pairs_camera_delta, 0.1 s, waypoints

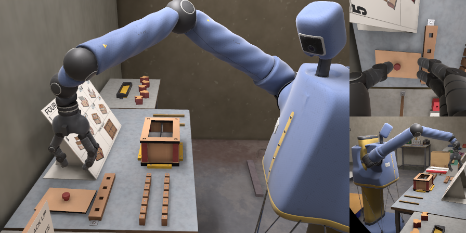R -319 148 952, 0 91 42, 100 3 -5, 50, tips 0 -43 177, 15 30 178, -15 31 178. Base. Camera 671, 1 -91 -42

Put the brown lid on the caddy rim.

position x=-20 y=+21 z=-13 rotation rx=-0.4 ry=-2.8 rz=-0.7 grip=-8 thumb thumb_x=+0 thumb_y=+8 thumb_z=+0 index index_x=+0 index_y=-2 index_z=+0 middle middle_x=+0 middle_y=-3 middle_z=+0 | base forward=+0 left=+1 turn_left=+0.0
